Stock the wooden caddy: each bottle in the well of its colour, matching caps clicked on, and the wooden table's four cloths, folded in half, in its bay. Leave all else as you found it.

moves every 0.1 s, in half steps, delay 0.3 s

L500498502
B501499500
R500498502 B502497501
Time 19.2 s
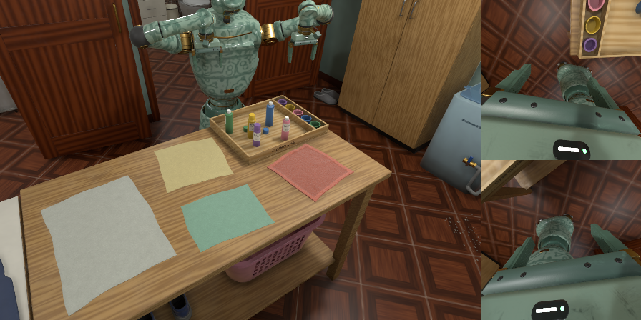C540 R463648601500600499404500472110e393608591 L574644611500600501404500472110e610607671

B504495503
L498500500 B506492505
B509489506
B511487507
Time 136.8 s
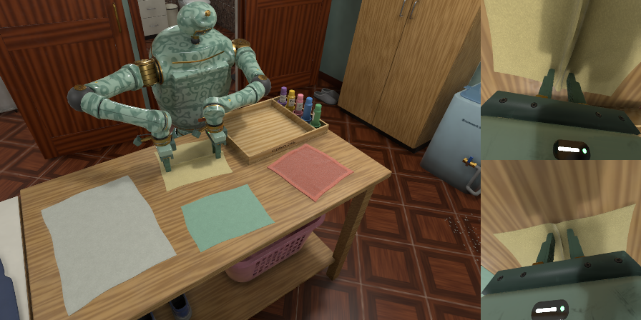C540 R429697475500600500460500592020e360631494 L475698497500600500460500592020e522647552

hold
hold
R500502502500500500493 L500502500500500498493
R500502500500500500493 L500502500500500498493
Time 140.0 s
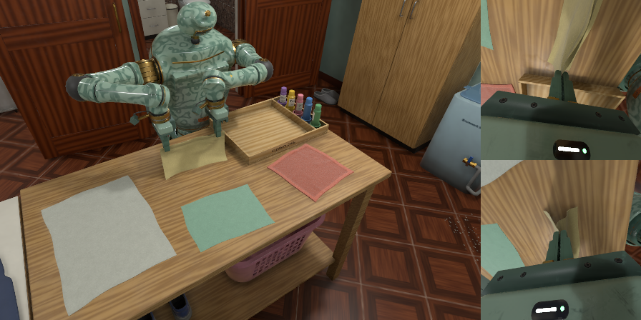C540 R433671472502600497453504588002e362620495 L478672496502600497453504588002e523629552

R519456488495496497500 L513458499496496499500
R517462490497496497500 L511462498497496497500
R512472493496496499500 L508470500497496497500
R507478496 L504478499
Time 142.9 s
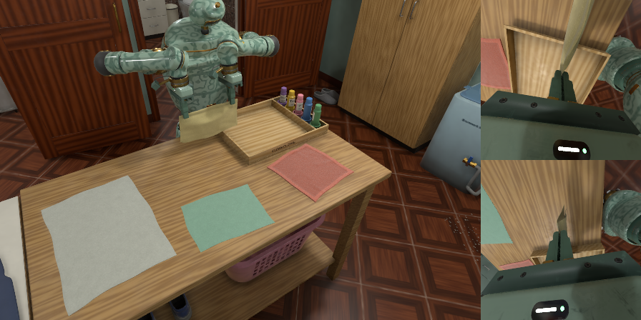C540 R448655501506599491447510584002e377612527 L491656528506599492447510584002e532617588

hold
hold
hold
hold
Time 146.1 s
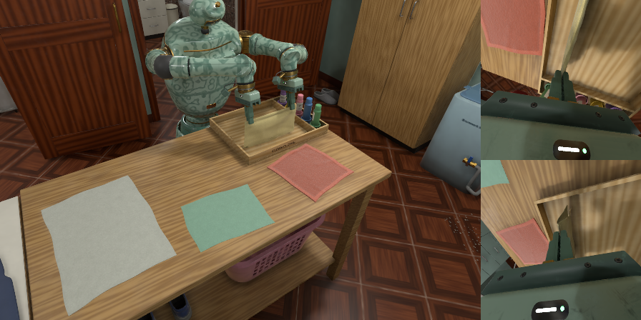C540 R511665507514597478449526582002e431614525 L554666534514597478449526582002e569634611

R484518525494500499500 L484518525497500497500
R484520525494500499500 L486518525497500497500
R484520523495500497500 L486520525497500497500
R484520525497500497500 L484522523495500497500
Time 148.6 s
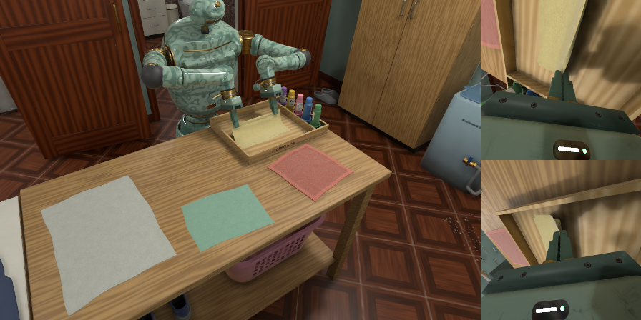C540 R497684529523590464452543576002e419621520 L540685556523590464452543577002e578646627

R478518534494500499500 L480518532497500497500
R480518532494502499500 L480516532497500497500
R483516529 L483516531496500499500
R484514525499500498500 L483514527496500499500
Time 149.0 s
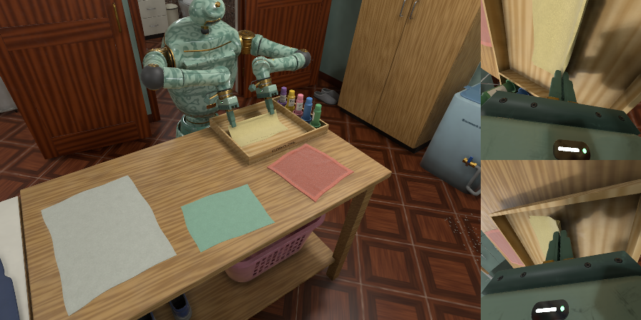C540 R493688535525589461453546575002e419622520 L536689562525589461453546576002e578648629

R485510521497498497500 L487512522497500497500
R488508516 L491508514e498512500
R494504509 L494504509
hold
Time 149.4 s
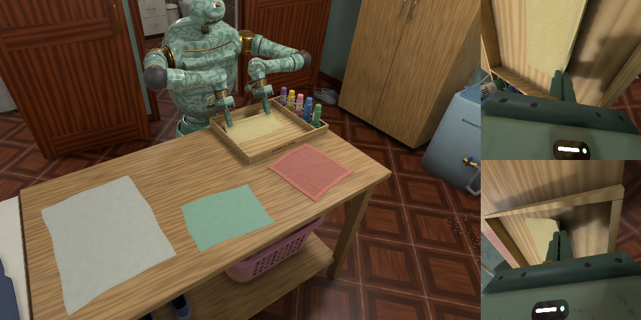C540 R490691541526587459454549574002e421623520 L533692568526587459454549574002e579649630

hold
hold
R500498500500500500518 L500498500498500500518
hold
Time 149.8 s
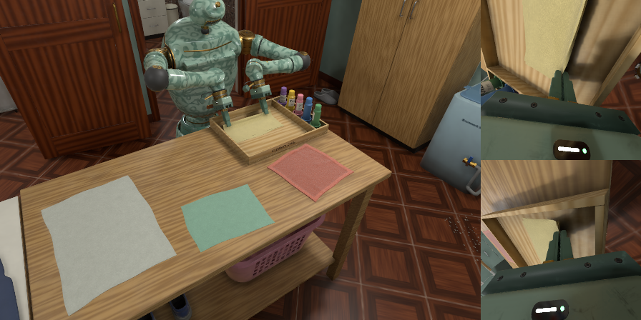C540 R488693543527587458454550573002e422624520 L531693570526587458454550574002e579651630

L500500500500500500500
hold
hold
L500498502
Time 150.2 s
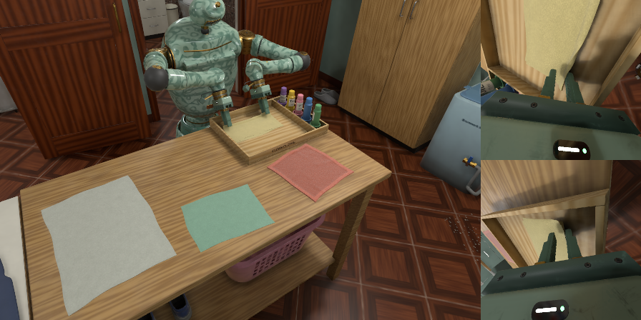C540 R488692543527587458454550573020e421624520 L531693570527586457454550573020e579651630

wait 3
R497492505 L497492503
R496484509 L494484507
R493478511 L493478511
R493474511 L491474512
R491472512 L491472512
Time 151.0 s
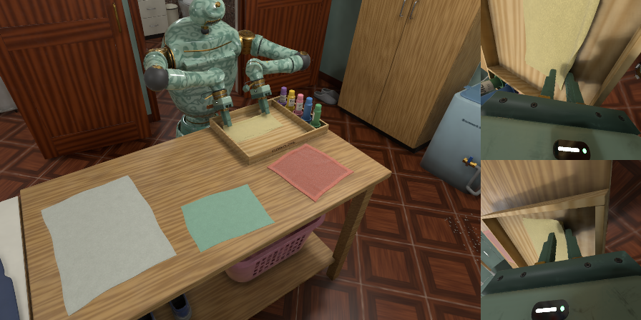C540 R488692543527587458454550573020e421623520 L531693570526587458454550574020e579651630

R491470512 L491470512
R491470510503500503500 L491468510503500503500
R491466504507500506505 L490466506507500506505
R490464498513502507500 L490464500513500507500
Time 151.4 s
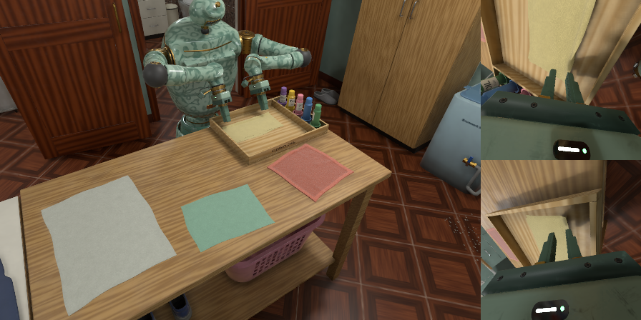C540 R487687545527587458454550573020e421620521 L530688572527587458454550573020e579645629

R489462495516502510505 L489460495518500510508
R489460493520500513500 L490460491520500513500
R491460494520500513500 L490462491520500513510
R493468494516500510500 L491468494516500510500
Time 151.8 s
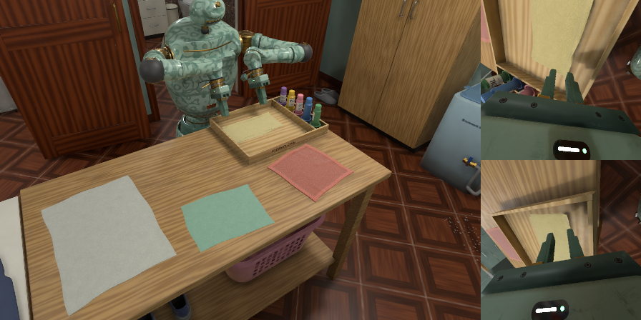C540 R485680546524590462452544576025e417616521 L528681574524589462453545576020e579638627

R493476494513500507500 L493476496513500507500
R497488497507500504500 L494486499507500504500
R498496500
hold
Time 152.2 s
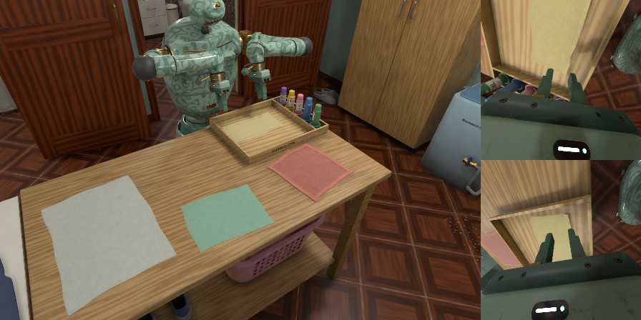C540 R483672545516596475449530581029e412614521 L526673572516596475449530581030e577630625

hold
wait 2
B501497500
B501491500
B502484500
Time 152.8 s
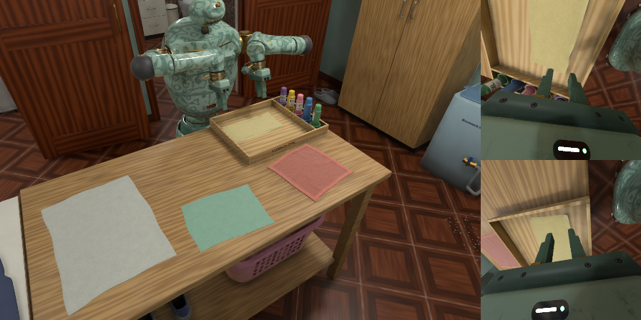C540 R482671544514597478449526582029e411613521 L525671571514597478449526582030e576629624

L496498499500500500500 B503477500
B504471500
B505465499
B506460499
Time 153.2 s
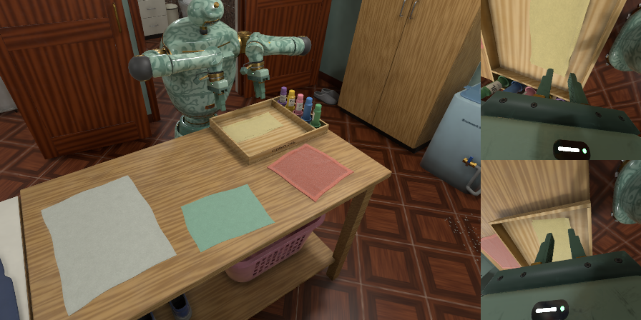C540 R480671542514597478449526582029e409613519 L523671569514597478449526582030e574629622

B507455499
L500500500 B507449500
B508444500
B509440499
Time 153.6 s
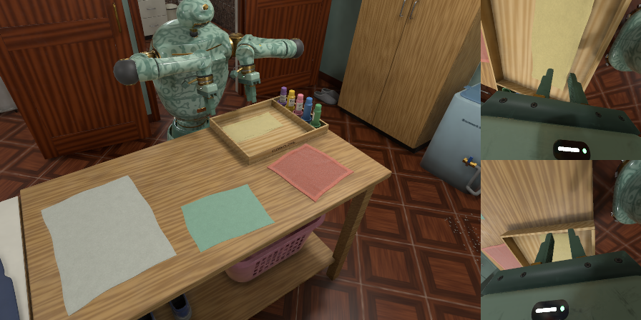C540 R468671533514597478449526582029e397613509 L511671560514597478449526582030e563629612

B509436499
B509434499
B510431499
B510429499
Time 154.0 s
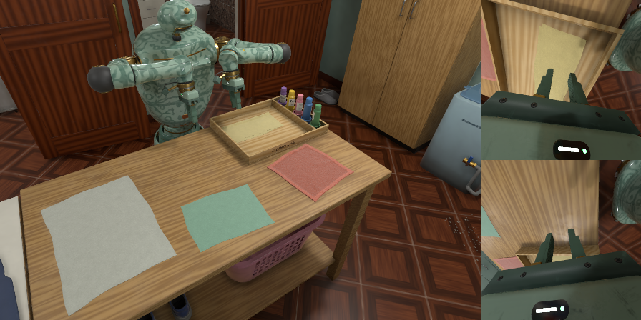C540 R450671517514597478449526582029e379613494 L493671544514597478449526582030e545629596

B510427499
B510426499
B511427499
B511427499
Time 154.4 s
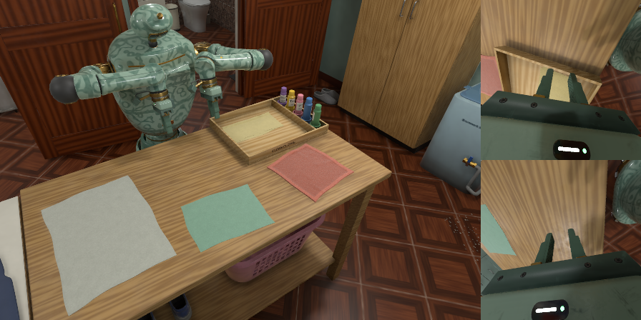C540 R427671498514597478449526582029e356613475 L471671525514597478449526582030e522629577

B510428499
B510429499
B510431499
B509435499
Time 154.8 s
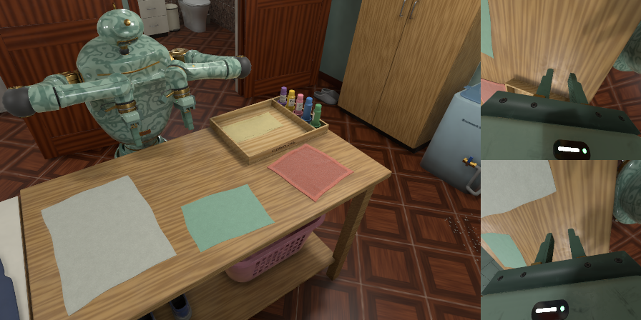C540 R403671477514597478450526582029e331613455 L446671504514597478450526582030e498629556

B508439499
B508442499
B508446499
B507451499
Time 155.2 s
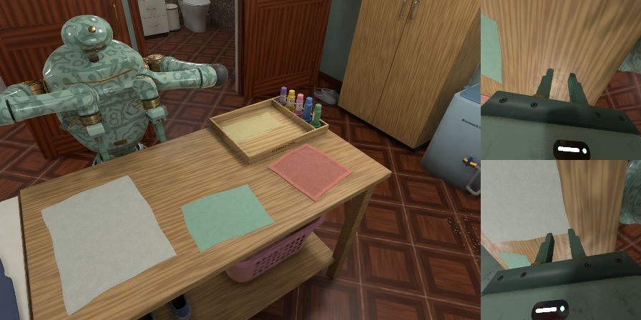C540 R379671458514597478450526583029e308613436 L422671484514597478450526583030e474629537

B506457500
B506461500
B505467500
B504474499
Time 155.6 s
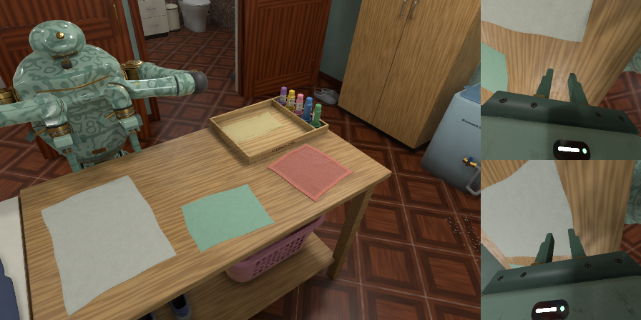C540 R360671443514597478450526583029e289613421 L404671469514597478450526583030e456629521

B503480499
B502486500
B501493500
hold
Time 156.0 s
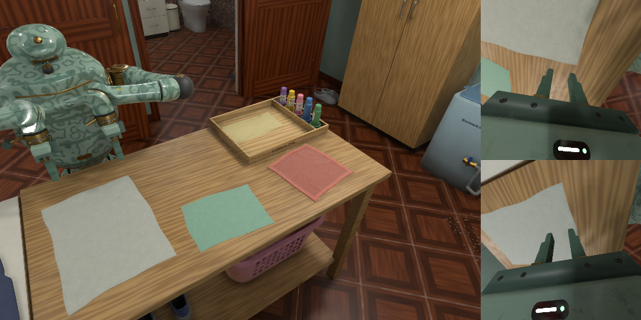C540 R349671433514597478450526583029e278613411 L393671460514597478450526583030e445629512

hold
hold
hold
R505502489502500500503 L507502489502500500500
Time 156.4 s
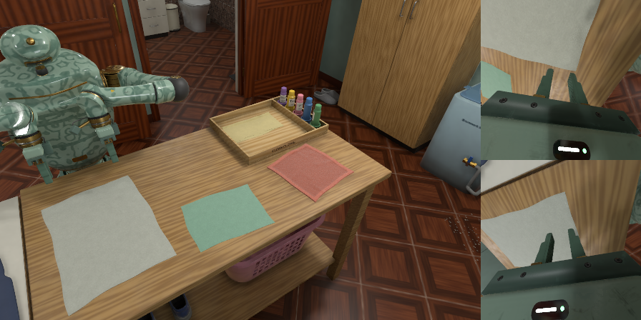C540 R346671431514597478450526583029e275613409 L390671457514597478450526583030e442629509

R514504475503498503504 L516504477503498503503
R521506462505498503500 L522506466505498503500
R525506455507498504500 L526506459507498504500
R529508445507498504500 L529508453507498506500
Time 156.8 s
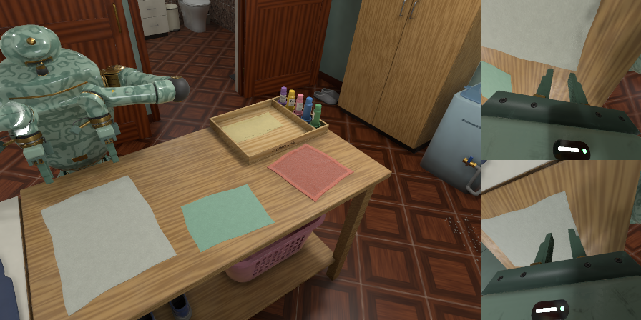C540 R347671430513597478450526583032e275614409 L390672457513597478450525583030e442629509

R533510440507498506505 L533510446507498506504
R535512436509496506500 L536512443509498506500
R536510433509496504500 L536510441509498506503
R537510431509498504500 L539510439509496506500e477520466
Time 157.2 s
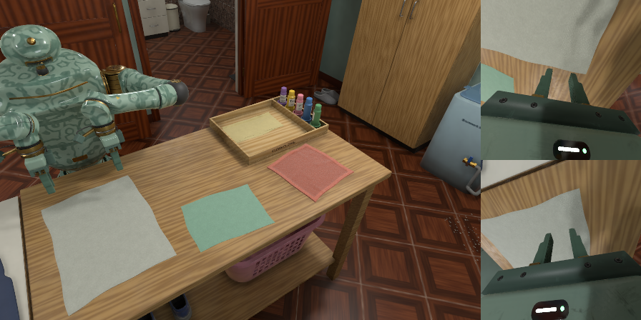C540 R352672420511598483448520583033e277616408 L396673448510598484448519583033e441632507

R536510433509498506504 L538510441509496504500
R535510436507496506500 L536510443507498504500
R535508440507496504500 L533508446507498506503
R531508446507498504500 L530506452505498505500
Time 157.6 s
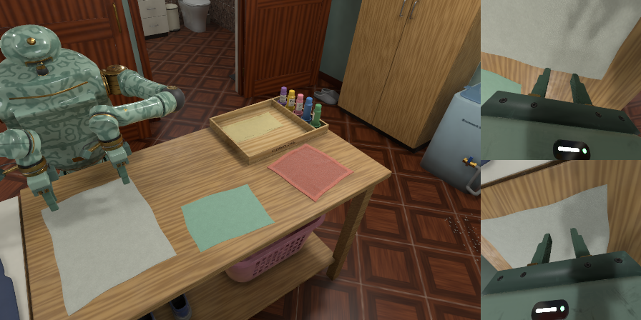C540 R360675406506599491446511583038e284618409 L404676435506599491446510583040e437636501

R527506453505498503500 L527506457505498503500
R521504464503498503500 L520504466504498501500
R515502473502500500503 L514502475502498500500
R508500485500500500500
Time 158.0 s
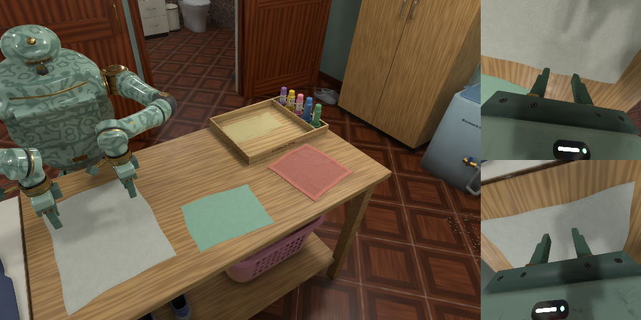C540 R367677393502600498444503582042e295620411 L412678423501600498444503583043e431638493

L501498496
hold
R500498502500500500500 L500498500500500500500
L500498502
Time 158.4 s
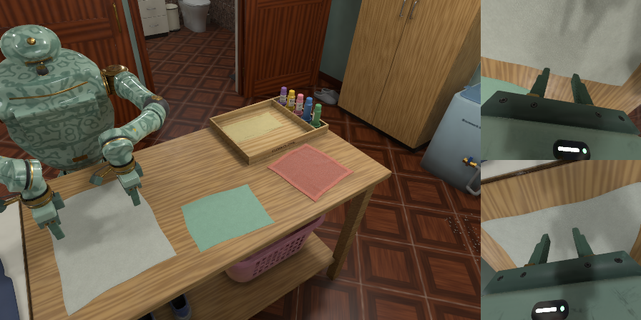C540 R371678387500600500443500582045e303622414 L415679417500600500443500582043e425638488

hold
hold
hold
R500510500 L500510502
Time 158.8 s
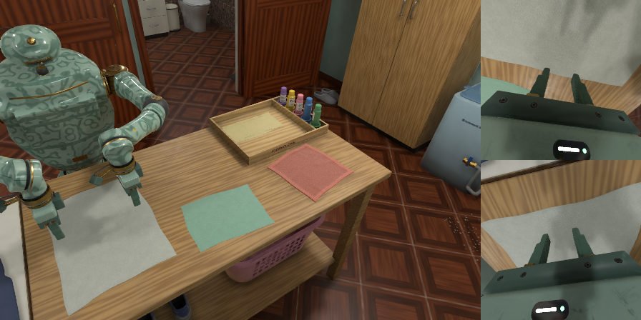C540 R371678386500600500443500582045e303622414 L415679417500600500443500582043e425638488

R502522499 L498522501
R505534497 L498534501
R505540497500498500500 L500540502500498500500
R503542497 L500542502
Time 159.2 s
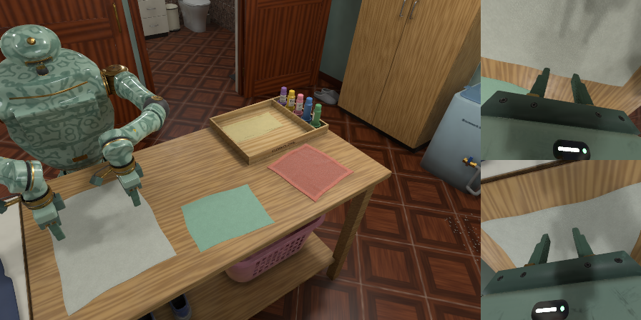C540 R371680386500600500443500582045e303623414 L415681418500600500443500582043e425638488

R503542495 L498542501
R503536497 L498538501
R502530499 L499532504
R500522500 L500522502
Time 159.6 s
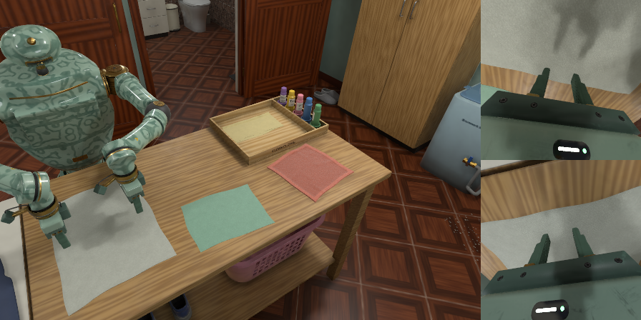C540 R372689385500600500442500581045e305628414 L415689418500600500442500582043e426643488

R500518502 L500516502
R500514502 L498514501
R500512502 L500512502
R500508502 L500510500
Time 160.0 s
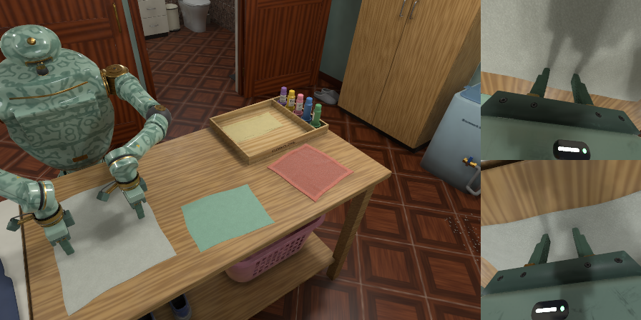C540 R372695385500600500442500582045e306632414 L415696418500600500442500582043e426648489

R498506500 L500506500
hold
R500504500500500500497
R500504500500500500490
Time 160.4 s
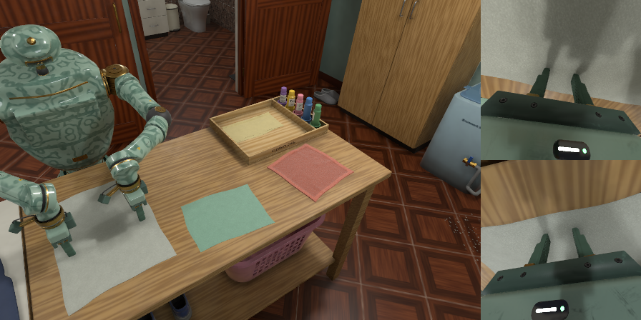C540 R372697385500600500442500581045e306633414 L415698418500600500442500582043e426649489

R498504500500500500490
R498504501502500500509
hold
hold
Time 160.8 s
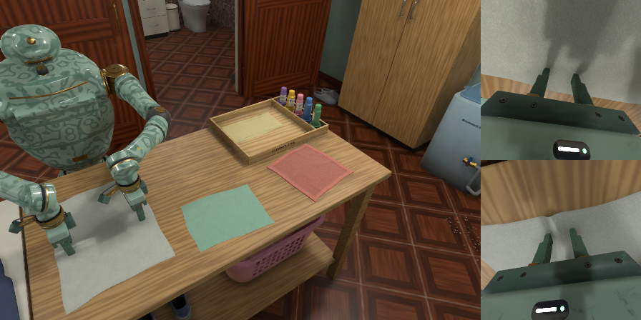C540 R373697385501600500442501581035e306633414 L415698418500600500442500582043e425649489

hold
hold
R500504500500500502495 L500504502500500500496
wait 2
L500504500
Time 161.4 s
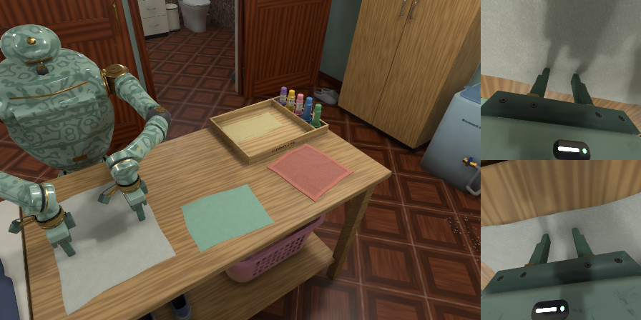C540 R372697385501600500442500581044e306633414 L415698418500600500442500582043e425649489

R498504500502500500495 L500504500500500500495
hold
R500504502500500500500
R500504502500500500495 L500504500500500500494
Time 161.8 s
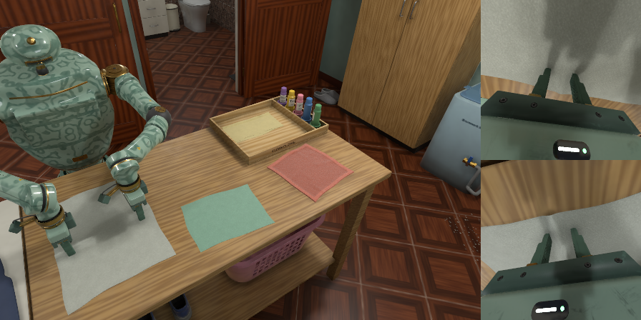C540 R372697385500600500442500581039e306633414 L415698418500600500442500581039e426649489

hold
R498504500502500500495 L500504500500500500495
hold
hold
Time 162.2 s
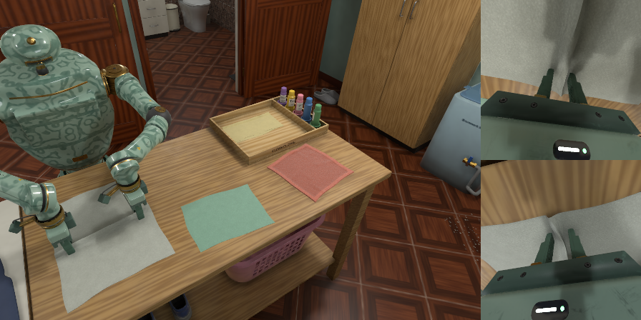C540 R372697385500600500442501581029e306633414 L415698418500600500442500581029e426649489

R500504500500500502495 L500504500500500498495
hold
R498504500500500500500 L500504502500500500500
hold
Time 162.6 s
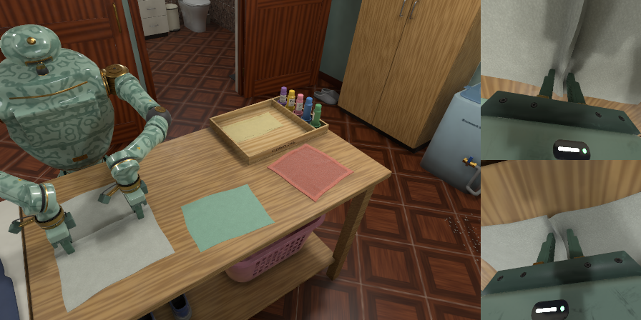C540 R372697385501600500442500581024e306633414 L415698418500600500442500581024e426649489

R500504500500500500495 L500504500500500500495
hold
hold
hold
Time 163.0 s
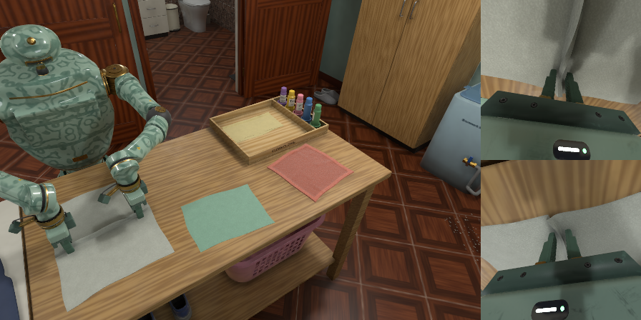C540 R372697385500600500442500581019e306633414 L415698418500600500442500581019e426649489

R498504501500500500493 L500504500500500500493
R498504501500500500493 L500504500500500500493
R500504500502500500495 L500504502500500500495
hold
hold
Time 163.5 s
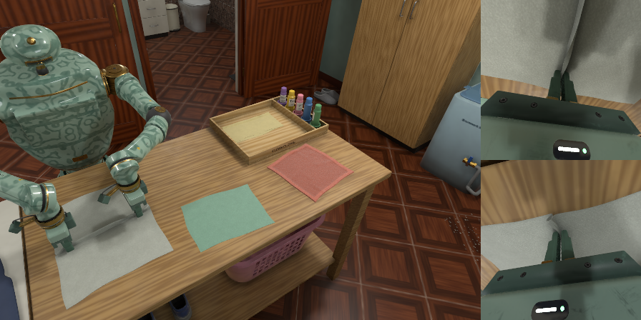C540 R372697385500600499442501581005e306633414 L415698418500600500442500581004e426649489

hold
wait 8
R500490502 L500488500
R500474502 L500472500
R498454500 L500454502
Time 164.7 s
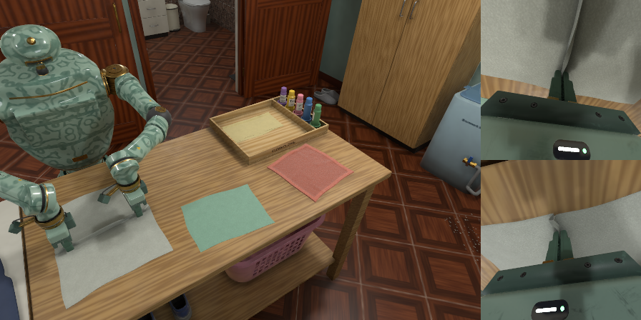C540 R372697385500600500442500581002e306633414 L415698418500600500442500581003e426649489

R498444501 L499446504
R500442502 L500442502
R500444502 L500444500
R500444502498500500500 L500444500
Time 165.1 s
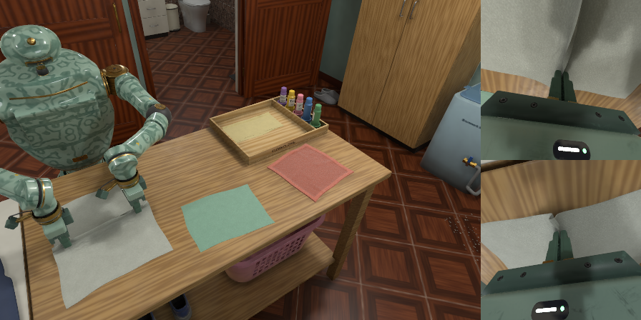C540 R372691385500600500442500581002e306630414 L415692418500600500442500581003e426646489

R501444502 L500444500499500498500
R501444502497500497500 L502444500497500497500
R501444502495502497500 L502442500495502497500
R501442502493502496500 L504442501493502496500
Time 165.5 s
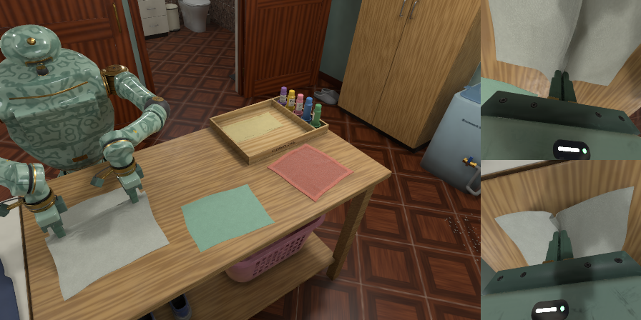C540 R372679385501600499442501581002e305624415 L415680418500600500442500581003e426639488

R503440503491502494500 L504440501491502494500
R505440503491502494500 L506438499489502493500
R503440503491502494500 L508440500489502493500
R503440503489502493500 L508442500489502493500
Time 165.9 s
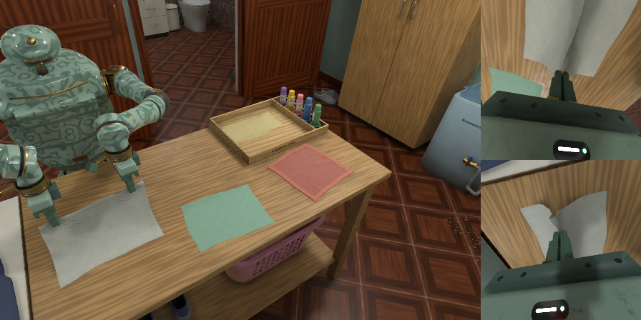C540 R373666385503600495443506582002e304617416 L416667417503600495443506582003e426632489

R503442503487502493500 L508442500490502491500
R503444503487504493500 L506442499490502491500
R505448503490504491500 L506448499489504493500
R505450503490502491500 L506452499489504493500
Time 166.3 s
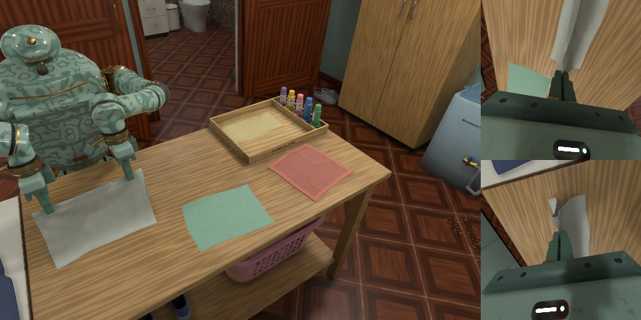C540 R374654386508599488444515582002e302610417 L418655417508599488445515582003e427625491

R504454501489502493500 L506454499489502493500
R501460502491502496500 L506458501491502494500
R503464503493502496500 L504464501493502494500
R503472503495500497500 L504472501493500494500e501496504
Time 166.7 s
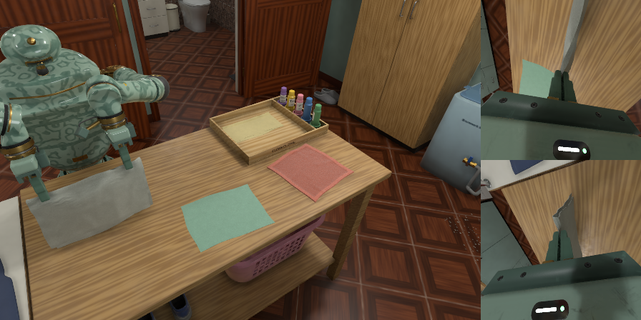C540 R375643386513597480447525581002e300604419 L419644417513597480447524582003e427620492

R501478502495500497500 L502480500495500497500
R500488502 L502488500
hold
R500498500
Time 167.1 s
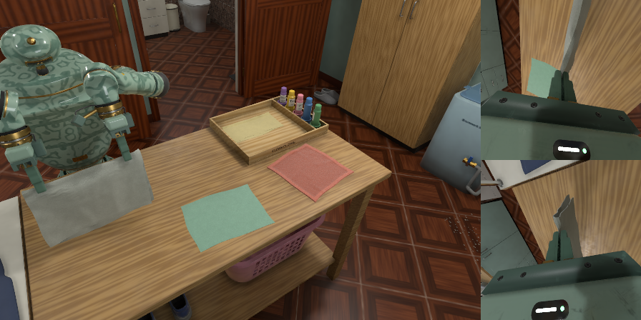C540 R376636387516595475449530581002e299600421 L420637417516595474449530581003e427617493

hold
hold
hold
hold
